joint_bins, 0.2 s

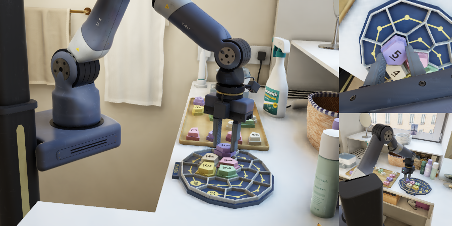R joints 78 41 80 0 59 -85, 164 -479 53, 0 0 -100, 12 -99 0, 36. Torso joints 480. Base. Camera -629 -1000 414, 71 64 -29, 68 -74 4

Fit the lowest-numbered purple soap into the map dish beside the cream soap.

128 131 129 128 124 128 73 128 128 128 128
